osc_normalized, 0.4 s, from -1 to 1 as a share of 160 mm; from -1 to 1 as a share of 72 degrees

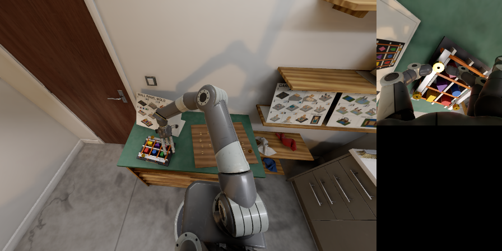R 511 379 924, -6 -2 -100, -93 -35 6, 28, tips 0 -27 157, 30 125 157, 0 24 160, -30 125 157. Base. Camera 14 164 1791, 60 6 -79, 9 -100 0

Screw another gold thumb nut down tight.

[-0.001, 0.000, -0.005, 0.000, 0.000, 0.003, 0.69, 0.000, 0.029, -0.001, 0.000, 0.000, 0.000, 0.000, -0.016, 0.001, 0.000, 0.000, 0.000, 0.000, 0.000, 0.000]
